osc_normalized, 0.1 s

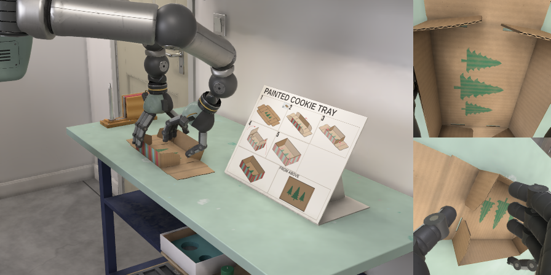R 519 -126 79, -33 48 -82, -46 67 58, 56, tips 0 -38 145, 23 36 147, 0 36 147, -23 35 146. L 531 49 43, 1 -1 -100, 100 2 1, 126, tips 0 92 134, 23 -76 145, 0 -75 145, -23 -79 143. Base. Camera -144 -1538 628, 44 84 -32, 88 -47 0

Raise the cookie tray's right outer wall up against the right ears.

[0.008, -0.040, -0.022, 0.026, 0.013, -0.107, 0.15, 0.000, 0.000, 0.000, 0.000, 0.000, 0.000, 0.000, 0.000, 0.000, 0.000, 0.000, 0.000, 0.000, 0.000, 0.000, 0.000, 0.000, 0.000, -1.00, 0.000, 0.000, 0.000, 0.000, 0.000, 0.000, 0.000, 0.000, 0.000, 0.000, 0.000, 0.000, 0.000, 0.000, 0.000]
